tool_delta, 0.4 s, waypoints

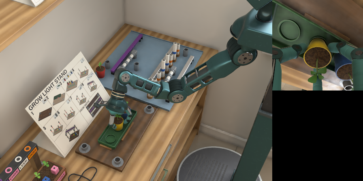R -90 1254 1032, 1 100 -1, 44 0 90, 47, tips 0 -32 152, 28 16 152, -27 16 152. Base. Camera 1327, 0 71 70, 100 0 0

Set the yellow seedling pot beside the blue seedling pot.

R500500501500500500507t500496500i504502500m497502500 B500500500
